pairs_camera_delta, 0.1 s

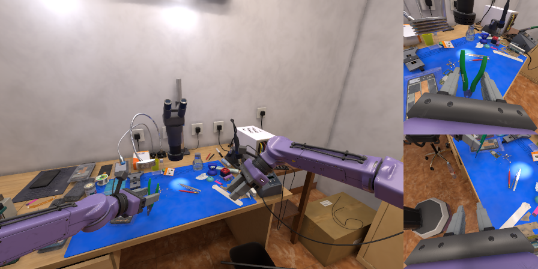R 106 199 573, -67 71 20, -12 -37 92, 28. L -195 227 627, 45 10 89, 86 20 -46, 49. Camera 520, 0 -94 -34

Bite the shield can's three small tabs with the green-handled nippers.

R: position x=+0 y=+0 z=+0 | L: position x=-8 y=-9 z=+12 rotation rx=+8.5 ry=-12.6 rz=-9.3 grip=-10
